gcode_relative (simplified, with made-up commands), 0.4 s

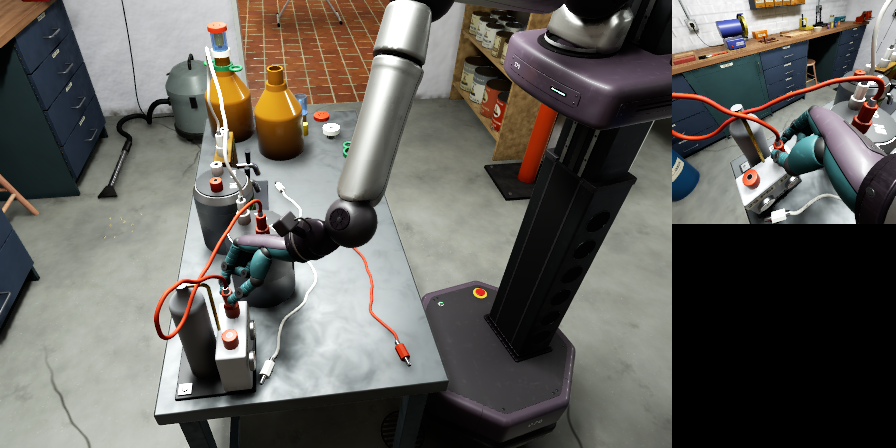R 757 150 154, 62 25 -74, 44 -89 7, 3, tips 20 34 124, 16 59 125, 7 45 63, -10 43 56, -22 42 51. Base. Camera 754 671 726, -24 -72 -65, -95 32 0

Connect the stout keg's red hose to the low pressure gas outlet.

G91 G1 X1.1 Y-1.8 Z6.7 A2.3 B1.2 C-0.2 S0.0
M100 (thumb) 0.1 -15.4 9.3
M100 (index) -3.4 15.8 10.7
